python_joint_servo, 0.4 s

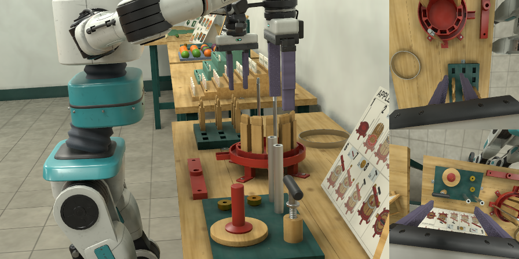R joints 112 67 -97 94 100 -103 27, 450 -400 303, 0 0 -100, -1 100 0, 128. L joints 100 56 -98 109 -84 88 -29, 434 256 208, 0 0 -100, -99 -14 0, 36. Torso joints 376. Base. Camera 229 -1552 554, 3 97 -26, 100 -4 -5
right.servo_j([1.957, 1.165, -1.692, 1.633, 1.741, -1.791, 0.470])
right.gripper.move(0.128)
left.servo_j([1.753, 0.969, -1.714, 1.908, -1.469, 1.540, -0.503])
left.gripper.move(0.036)
torso.move(0.376)
base.move(0.000, 0.000, 0.000)

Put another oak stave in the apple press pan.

right.servo_j([1.960, 1.163, -1.691, 1.630, 1.742, -1.795, 0.469])
left.servo_j([1.664, 1.127, -1.777, 1.854, -1.567, 1.438, -0.822])
torso.move(0.375)
